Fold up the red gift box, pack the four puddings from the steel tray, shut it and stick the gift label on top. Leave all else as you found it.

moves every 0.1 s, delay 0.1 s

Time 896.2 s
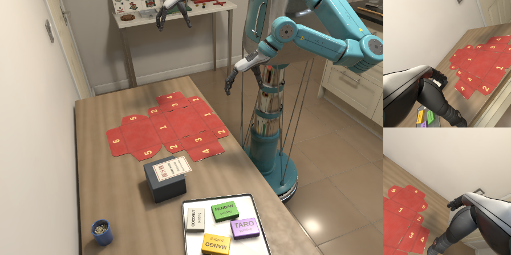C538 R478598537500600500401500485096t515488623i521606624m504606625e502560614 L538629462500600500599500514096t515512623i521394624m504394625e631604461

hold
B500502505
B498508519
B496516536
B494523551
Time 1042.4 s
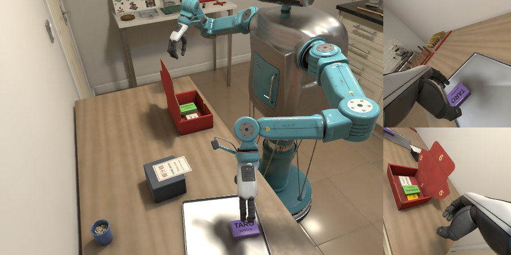C538 R478643569500600500429500430026t515526625i521568626m504568625e517639639 L527672370500600501492499600062t515492624i521415625m504414625e599618398

hold
hold
hold
L500513501499500500500
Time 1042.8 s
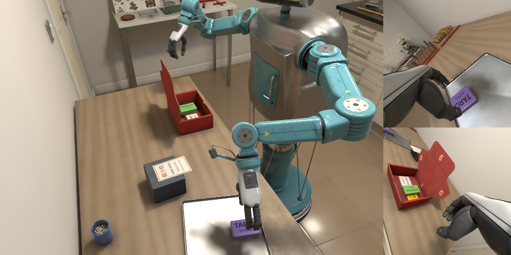C538 R478643569500600500429500430026t515526625i521568626m504568625e517639639 L528672367500600501485499599062t515492624i521415625m504414625e597617398

L500525501497500500500
L500529501
L500526501t500496500i500503500m500503500
L501521500t500494500i500505500m500505500
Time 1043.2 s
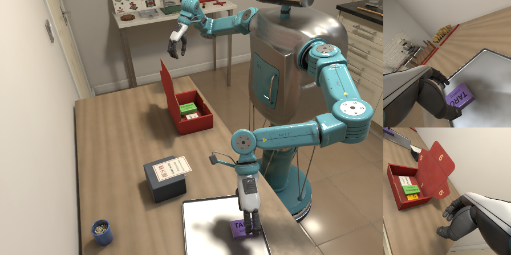C538 R478643569500600500429500430026t515526625i521568626m504568625e517639639 L528680367500600498485502599062t515492624i521415625m504414625e596620398

L500516500
L500510500t500495500i500505500m500505500
L500505500t500496500i500505500m500505500
L500502500t500496500i500505500m500505500
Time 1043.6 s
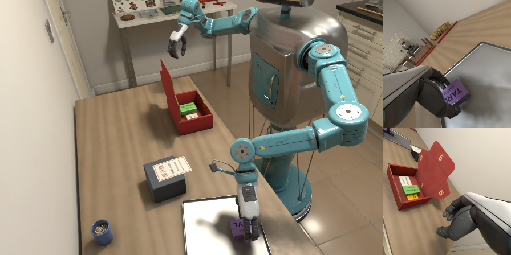C538 R478643569500600500429500430026t515526625i521568626m504568625e517639639 L528687367500600498485502599052t515486624i521420625m504419625e596622398

Lt500499500i500501500m500499500
Lt500495500i500502500m500500499
Lt500491499i500505499m500501499
Lt501490499i500506499m500503500
Lt501490499i500507499m500504500
Lt501490499i500507499m500504500
Lm500504500
hold
L500489500
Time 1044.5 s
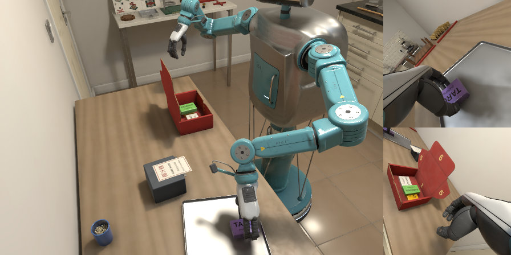C538 R478643569500600500429500430026t515526625i521568626m504568625e517639639 L528687367500600498485502599046t515483624i521423625m504422625e596622398

L500469500
L498454507500502501500
L494453518500507500500e506484499
L489464534500513500500
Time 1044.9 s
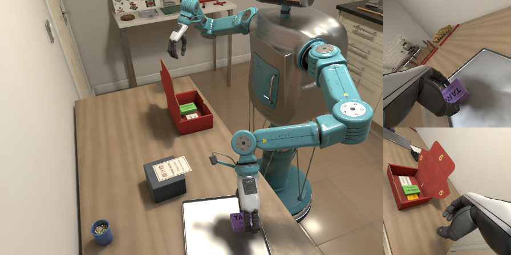C538 R478643569500600500429500430026t515526625i521568626m504568625e517639639 L528676368500600498486502599045t515483624i521423625m504423625e597619398

L484479549500518500500
L482492560500522500500
L480496563500524500500
L480497564501524499500
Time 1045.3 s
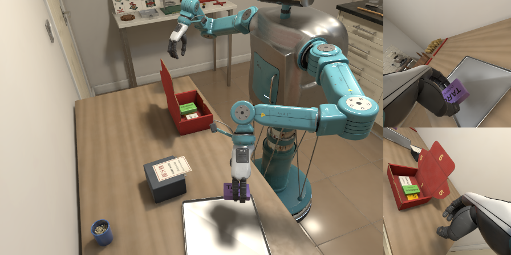C538 R478643569500600500428500430026t515526625i521568626m504568625e517639639 L523666387499600498511502599045t515483624i521423625m504423625e598616398

L480497564501524499500e480498502
L480497564501524500500e477498503
L481497563501523500500e472499505
L481497563501523500500e468500507
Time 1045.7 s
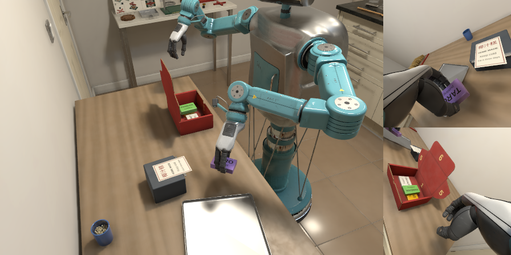C538 R478643569500600500428500430026t515526625i521568626m504568625e518639639 L516665414499600498544502590045t515483624i521423625m504423625e590616399

L480497563500524500500e465500509
L480497563500524500500e462500512
L481498563501523500500e461501515
L481498564501523500500e461501517
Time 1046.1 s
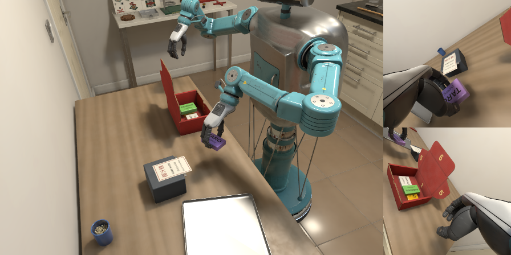C538 R478643569500600500429500430026t515526625i521568626m504568625e517639639 L509664441498600498572502570045t515483624i521423625m504423625e576616403

L481499564501523500500e461501520
L481500562500522500500e460501525
L480501560500518500500e460501529
L480503557500513500500e461503532
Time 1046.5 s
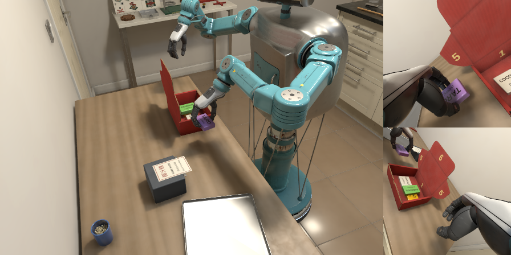C538 R478643569500600500428500430026t515526625i521568626m504568625e517639639 L503663468498600499590502543045t515483624i521423625m504423625e559617413

L480505552501508500500e463504537
L479507548e466505538
L478507546e469504541
L483505537
